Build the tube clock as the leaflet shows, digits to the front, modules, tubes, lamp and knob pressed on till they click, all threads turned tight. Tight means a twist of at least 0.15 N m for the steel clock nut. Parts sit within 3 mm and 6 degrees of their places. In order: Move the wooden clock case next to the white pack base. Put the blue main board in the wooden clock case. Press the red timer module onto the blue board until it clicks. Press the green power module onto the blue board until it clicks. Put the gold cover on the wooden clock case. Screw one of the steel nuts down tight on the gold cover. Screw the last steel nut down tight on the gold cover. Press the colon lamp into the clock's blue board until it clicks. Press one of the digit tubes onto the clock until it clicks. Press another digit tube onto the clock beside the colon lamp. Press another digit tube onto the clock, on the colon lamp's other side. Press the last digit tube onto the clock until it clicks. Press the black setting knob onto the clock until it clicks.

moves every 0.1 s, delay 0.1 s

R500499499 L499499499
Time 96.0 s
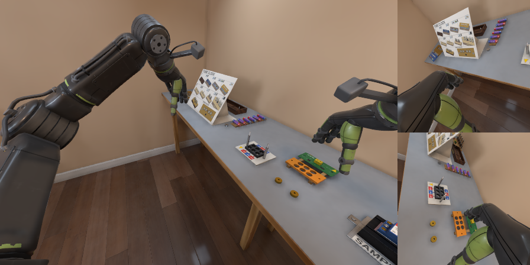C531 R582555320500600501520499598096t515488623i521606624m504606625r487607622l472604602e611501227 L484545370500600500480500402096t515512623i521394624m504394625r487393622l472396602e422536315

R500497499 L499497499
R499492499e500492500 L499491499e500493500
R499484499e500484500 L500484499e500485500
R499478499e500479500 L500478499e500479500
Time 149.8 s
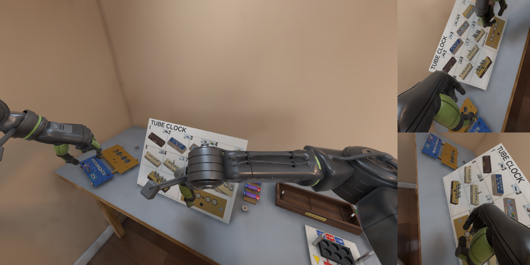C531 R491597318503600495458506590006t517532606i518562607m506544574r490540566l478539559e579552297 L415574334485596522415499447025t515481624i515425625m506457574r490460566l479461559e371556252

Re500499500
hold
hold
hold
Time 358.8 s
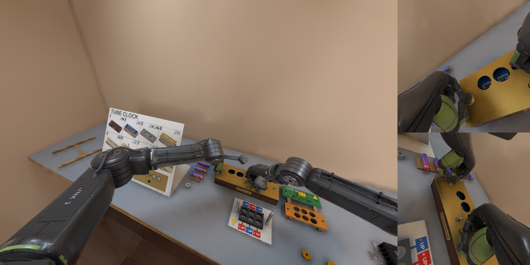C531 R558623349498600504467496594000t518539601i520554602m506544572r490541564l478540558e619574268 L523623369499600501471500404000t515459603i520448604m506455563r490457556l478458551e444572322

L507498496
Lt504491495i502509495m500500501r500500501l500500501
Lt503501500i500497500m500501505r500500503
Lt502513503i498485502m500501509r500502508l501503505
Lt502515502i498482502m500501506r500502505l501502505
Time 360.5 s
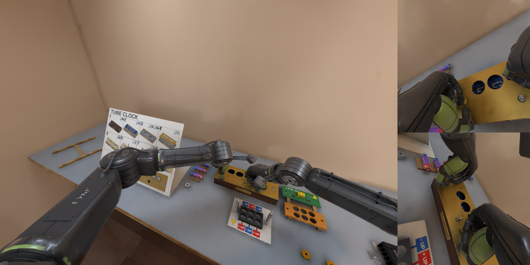C531 R557623349498600504467496594000t518540601i520555602m506544572r490541564l478540558e619574269 L527622366500600500489500401017t517476606i517431608m506456574r490459566l479461560e449572323

L500500501500488501500
L500500501500495501500
L500500501500499500500
hold
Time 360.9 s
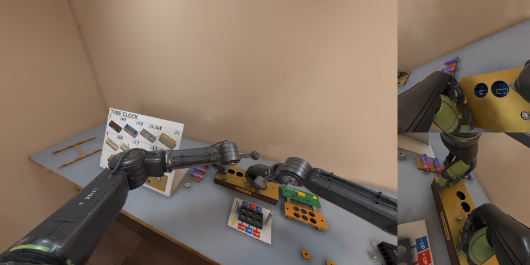C531 R557623349498600504467496594000t518540601i520555602m506544572r490541564l478540558e619574269 L527622366500600500507500400017t517476606i517431608m506456574r490459566l479461560e454573323

hold
hold
L498501503t500496500i500505500
L496501504500499501500
L497501503t500496500i500505500
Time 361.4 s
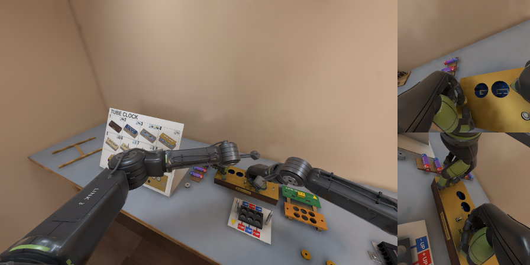C531 R557623349498600504467496594000t518540601i520555602m506544572r490541564l478540558e619574269 L526622366500600500507500400016t517475606i517432608m506456574r490459566l479461560e454573323

L499501502500500500500t500497500i500505500
Li500505500
Lt500499500i500505500
Lt500501500i500501500
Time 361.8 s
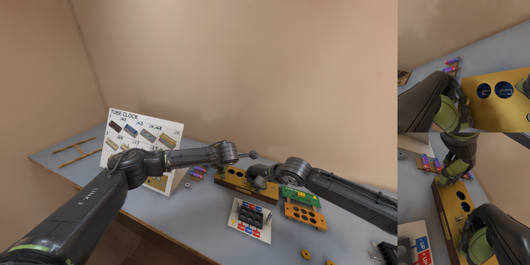C531 R557623349498600504467496594000t518540601i520555602m506544572r490541564l478540558e619574269 L525623367499600500508500400009t517471606i518438608m506456574r490459566l479461560e453573323

Lt500499499i500502498m500500499l500500499
Lt501496498i501504497m500500497r500500497l500500497
Lt500494498i501505497
Lt500496498m500500497
Lt500495498i501506498m500500497r500500497l501499498
L501500501500501500500m500500497l501499498
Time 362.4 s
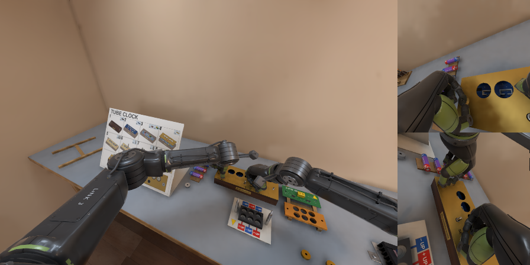C531 R557623349498600504467496594000t518540601i520555602m506544572r490541564l478540558e619574269 L525623367499600500508500400007t517469606i518439607m506456571r490459563l479461557e453573323

L501500501500507500500i501507498m500500497r500500497l501499498
L501500502500512500500m500500497r500500497l500500498
L500500502500509500500e492496501
Lm500500497r499499497l500500498
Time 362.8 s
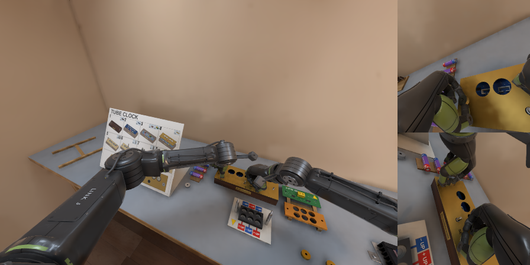C531 R557623349498600504467496594000t518540601i520555602m506544572r490541564l478540558e619574269 L525623367499600500498500400007t518469606i518439608m506456567r491459560l479460554e451573323

hold
hold
L501501502499506500500m500499498r500499498l500499498
L501501502499512500500
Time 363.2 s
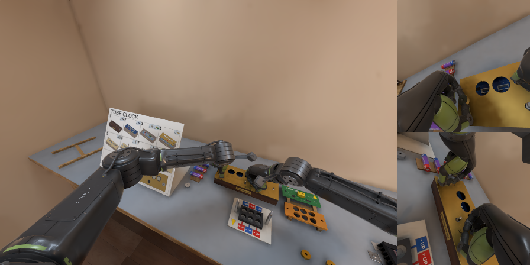C531 R557623349498600504467496594000t518540601i520555602m506544572r490541564l478540558e619574269 L525622367499600501495500400007t518469606i518439608m506456565r490459557l479459552e450572323

L501501502500509500500
hold
hold
L500501501499499500500t499497498i501505497r500499500
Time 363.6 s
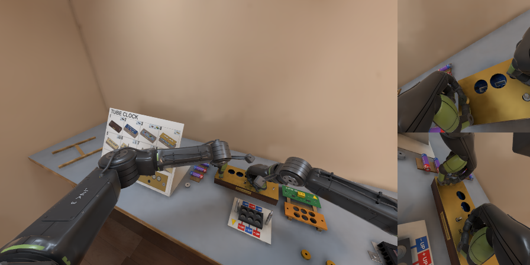C531 R557623349498600504467496594000t518540601i520555602m506544572r490541564l478540558e619574269 L526623367499600500484500401007t519469606i518439608m506455563r490458556l478459551e448572323

Lt499499499i500502499
L501501502499502500500t500501500i500499500r500501500
L501501502500507500500t500504500i500497500r500501500
L501501502500513499500t500506501i500495500
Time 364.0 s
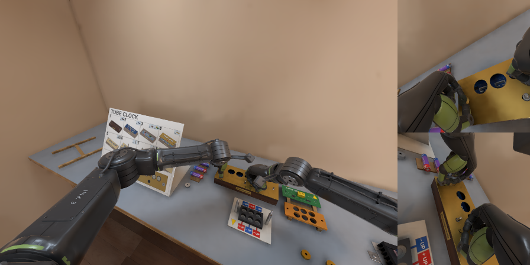C531 R557623349498600504467496594000t518540601i520555602m506544572r490541564l478540558e619574269 L526622367499600500482500402009t519470607i518438608m506455563r490458556l478459551e448572323

L500501502500516500500t498506501i499493500m500501505r500501504l500500503
L500501501500518500500t498503500i499494500m500502507l500501503
L500501501500518500500t498500499m500501509r500501507l501502506
L500501501500515500500l500501503e492497500
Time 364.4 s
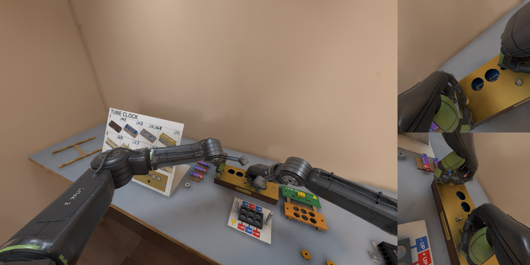C531 R557623349498600504467496594000t518540601i520555602m506544572r490541564l478540558e619574269 L526623367500600500459500409017t518476607i517431608m506457568r490459559l478459553e443572323

L501501502499512500500m500499504r500501503
L501500501499507499500t500499500r500500502l500500502
Lr500500502
L500501501500500500500i500501500m500500501
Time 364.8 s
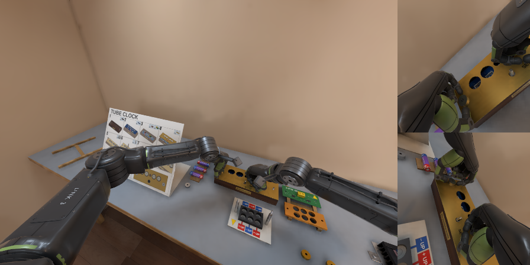C531 R557623349498600504467496594000t518540601i520555602m506544572r490541564l478540558e619574269 L526623367500600500446500416017t517475606i517430608m506456574r490460564l478460557e440571322

Li500502500r500500502l500500502
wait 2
Li500501500
Ll501501500
Lt500496500i500505500
hold
L501500501500500501500t500496500i500505500
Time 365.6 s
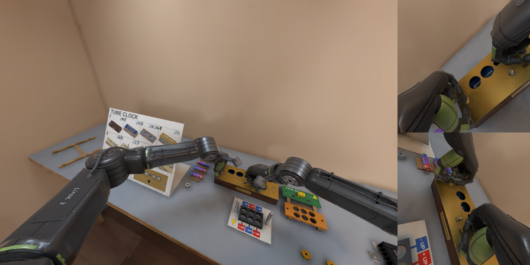C531 R557623349498600504467496594000t518540601i520555602m506544572r490541564l478540558e619574269 L526623367500600500446500416014t517474606i517433608m506456574r490460566l479461559e440572322

Lt500497500i500505500
Lt500503500i501505500
Lt501499499i501503499
Lt501490495i502509494m500500497r500500498l500499498
L500501500t502483492i503515490r500500497l500500497
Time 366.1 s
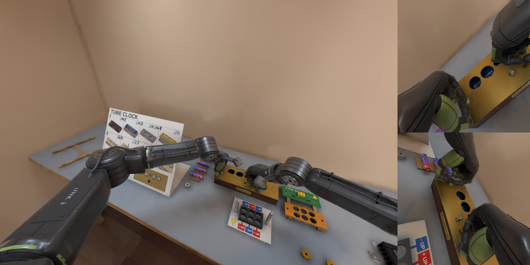C531 R557623349498600504467496594000t518540601i520555602m506544572r490541564l478540558e619574269 L526622367499600500446500416010t517472607i518439608m506456574r490460566l479461559e440571323

Lt501488494i502512493m500500497l501500497
Lt502489496i502512495m500500497r500500497l501500497
Lm500500497r500500497
Lm500500497l500500498
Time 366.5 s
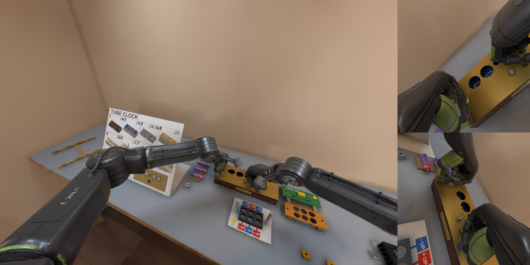C531 R557623349498600504467496594000t518540601i520555602m506544572r490541564l478540558e619574269 L526623367499600500446500416006t517469606i518439607m507456571r491460563l479461556e440571322

Lt501489495m500500497r500500497l500500498
L501501501500499500500
Lm500500497r499500497l500499498
L501501501500503500500
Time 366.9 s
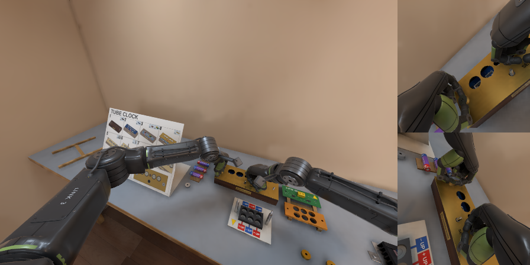C531 R557623349498600504467496594000t518540601i520555602m506544572r490541564l478540558e619574269 L526623367499600500446500416006t517469606i518439608m507456567r491460560l479461553e440571323

L501501501500509500500t502488494i502514493m500500497r500499498
L501500501500513500500m500499498r500499499l500499499
L501500501500515500500m500499498
L501501501500512499500r500499499
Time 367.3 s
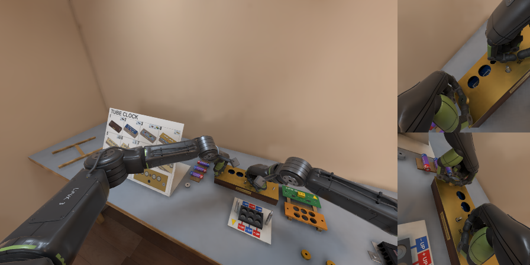C531 R557623349498600504467496594000t518540601i520555602m506544572r490541564l478540558e619574269 L526623367499600501437500422006t518468606i518439608m507456564r490460557l479460552e439572322

hold
L501500501t500487493i503514492r500499499l500499499
Lt500485492i503516491r499499499
Lt500483491i504518489r499498499
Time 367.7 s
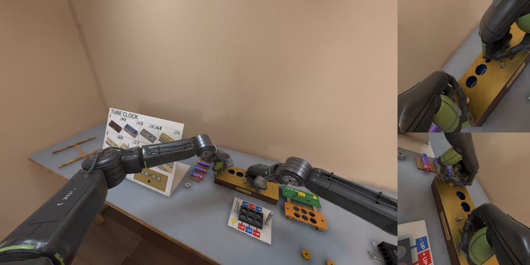C531 R557623349498600504467496594000t518540601i520555602m506544572r490541564l478540558e619574269 L526623367500600501429501429006t519468606i518439608m507455563r490459557l478459551e438572322

Lt500482490i503519488
hold
L501500501500504501500
L501500501500511501500
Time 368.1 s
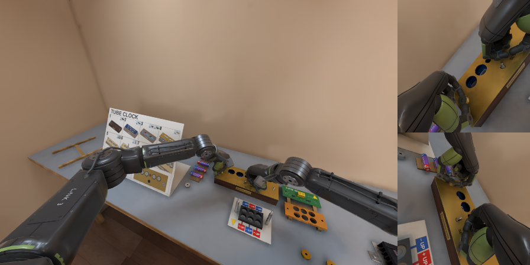C531 R557623349498600504467496594000t518540601i520555602m506544572r490541564l478540558e619574269 L526623367500600501429501429006t518468606i519440608m507455563r490457556l478458551e438572322

L501500501499512501500
L501500501499507500500
hold
hold
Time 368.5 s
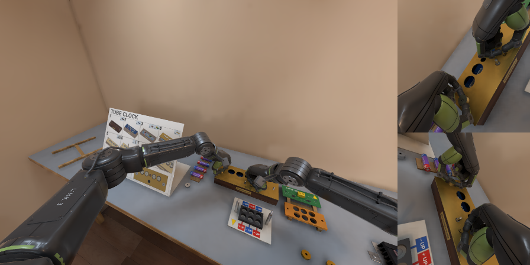C531 R557623349498600504467496594000t518540601i520555602m506544572r490541564l478540558e619574269 L526623367499600500421500439006t520468606i519440608m507455563r490457556l478458551e438572322

L501500500500505500500
L501500500500508500500
L501500501500506500500
hold
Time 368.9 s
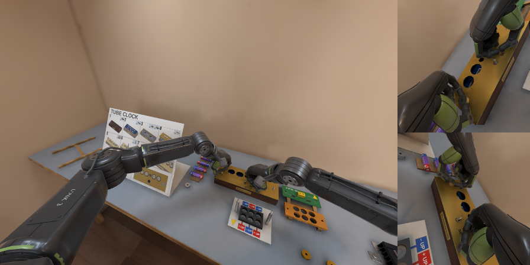C531 R557623349498600504467496594000t518540601i520555602m506544572r490541564l478540558e619574269 L526623367500600501417500444006t520468606i519440608m507455563r490457556l478458551e438572322

hold
L501500500500506501500e502497501
L501500500500510501500
L501500501500507500500
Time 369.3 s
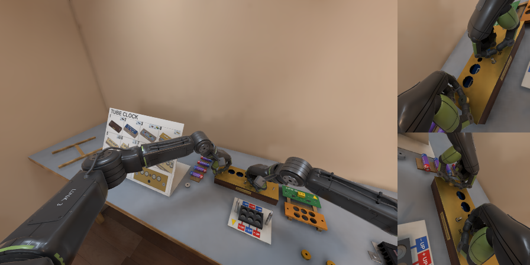C531 R557623349498600504467496594000t518540601i520555602m506544572r490541564l478540558e619574269 L526623367499600501414500448006t520468606i518440608m507455563r490457556l478458551e438572322

hold
hold
L501501500499505500500
L501501500499508500500
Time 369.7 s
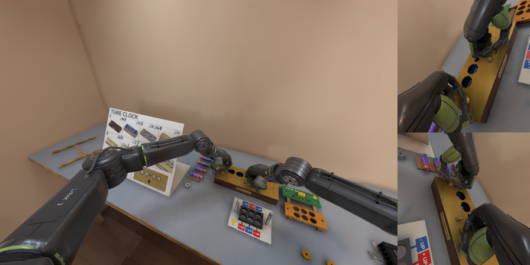C531 R557623349498600504467496594000t518540601i520555602m506544572r490541564l478540558e619574269 L526623367500600501412500453006t520468606i519440608m507455563r490457556l478458551e438572322

L500500500500506500500
hold
hold
L501501500500506500500
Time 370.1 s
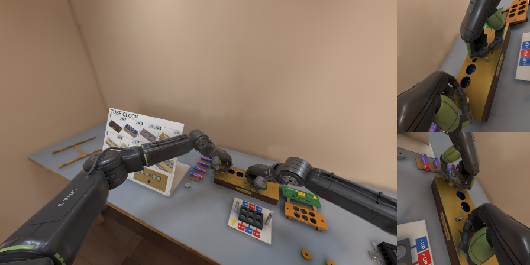C531 R557623349498600504467496594000t518540601i520555602m506544572r490541564l478540558e619574269 L526623367500600501408500460006t520468606i518439608m507455563r490457556l478458551e439573322

L501501500500511500500
L501500500499513500500
L501500500499512501500t498482489
L500500500500508500500
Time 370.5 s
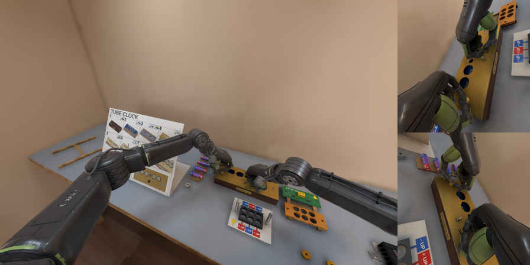C531 R557623349498600504467496594000t518540601i520555602m506544572r490541564l478540558e619574269 L526623367500600500404500472006t520468606i518439608m507455563r490457556l478458551e440574322

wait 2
Lt498486493i503515492
Lt499495498i501506498
Lt500501500i500499500
Lt500503500i500498500
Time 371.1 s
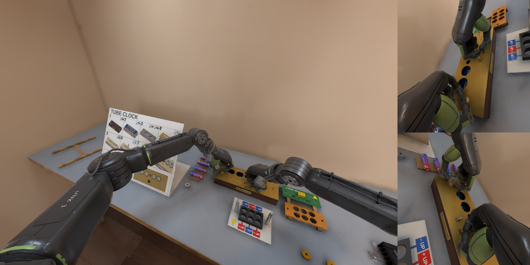C531 R557623349498600504467496594000t518540601i520555602m506544572r490541564l478540558e619574269 L526622367500600500402501478006t520468606i518439608m507455563r490457556l478458551e441574322

Lt500506501i500496499
L501501501t498508501i500493499m500501505r500502504l500502504
Lt497505500i499493499m500502507r500501504l500501503
Lt497502499i499496500m500501509r500502507l501502506
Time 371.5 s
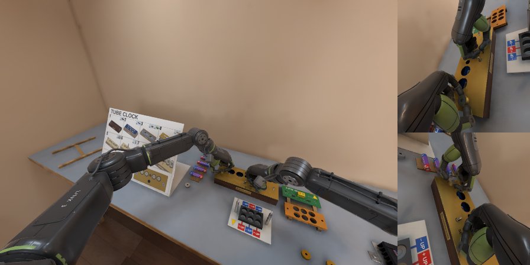C531 R557623349498600504467496594000t518540601i520555602m506544572r490541564l478540558e619574269 L526623367500600500402500478014t520474607i518434608m507455564r490458556l478458551e441574322

hold
Li500501500m500499504r500500504l500500503
Lr500500502l500500502
Lt500499500m500500502r500500502l500500502
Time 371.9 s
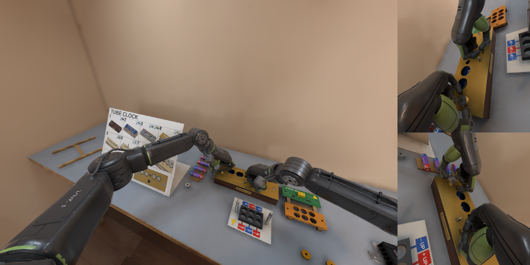C531 R557623349498600504467496594000t518540601i520555602m506544572r490541564l478540558e619574269 L527623367500600500402500478018t517476606i517430608m507456573r490459564l478460557e441574322

hold
Lr500500502
hold
Ll501501501
hold
R502522494
R502511495
R502498495
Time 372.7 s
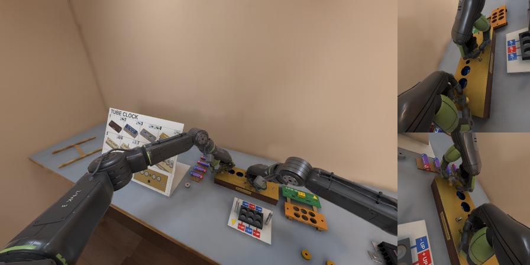C531 R557623349498600503467496594000t518540601i520555602m506544572r490541564l478540558e619574269 L526623367500600500402500478016t517475606i517431608m507457574r490459566l479461560e441574322

R501487496
R500479498
R499482499t500498501i499502500m500500502r500500502l501500501
hold
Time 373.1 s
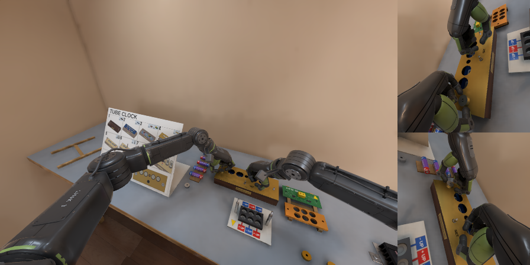C531 R557617347499600501467499594002t518535606i519559608m506544572r490541564l478540558e618571268 L526623367500600500402500478016t517475606i517431607m507457574r490459566l479461560e440574321

hold
Rm500500501
Li500500501
hold
hold
R498500499 L499500499
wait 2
